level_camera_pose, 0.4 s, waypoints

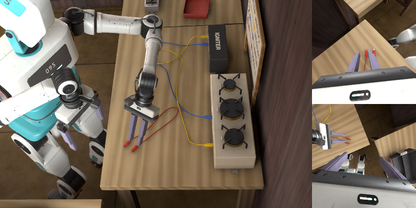R -336 1112 721, 0 100 0, -57 0 -82, 128. L -213 1360 827, -28 86 -42, -83 0 56, 32. Base. Camera 1430, -8 80 59, 100 10 0
R416778430500600500443500418128 L447840457472586458417500556032 B500500500

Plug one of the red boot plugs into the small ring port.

L445842457469587461422500562032
